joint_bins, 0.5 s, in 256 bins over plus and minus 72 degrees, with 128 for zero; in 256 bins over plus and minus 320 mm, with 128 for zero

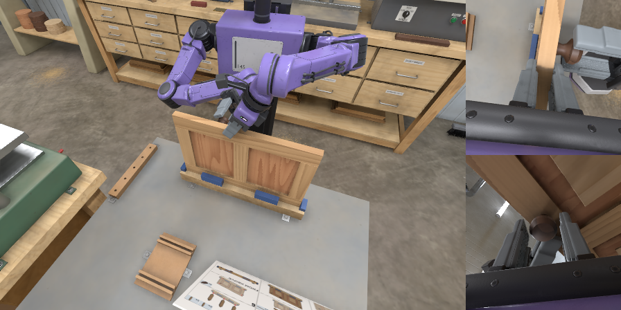R joints 61 17 112 118 -65 121 145, 553 -19 296, 99 -13 0, 7 49 -87, 42. L joints 116 14 77 53 106 103 -91, 596 12 310, -6 -47 -88, -99 13 0, 20. Torso joints 689. Base. Camera 1030 128 752, -61 -16 -78, -24 97 -1

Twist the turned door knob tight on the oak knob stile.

155 135 106 128 143 137 31 114 128 128 128 128 128 128 128 1 128 128 128 128
